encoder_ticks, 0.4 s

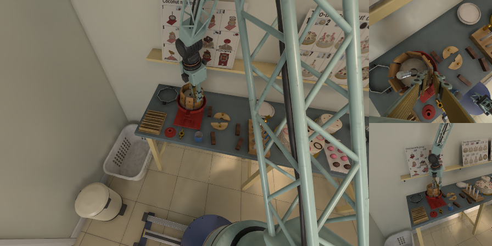R joints -29 42 109 -25 28 -85, 727 304 188, 15 -14 -98, -71 -71 0, 20. Torso joints 264. Base. Camera 51 227 844, 58 13 -81, 22 -97 0
1723,2523,3287,1766,2366,1084,20,264,0,0,2048

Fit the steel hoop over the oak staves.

1722,2519,3286,1771,2371,1080,22,264,0,0,2048
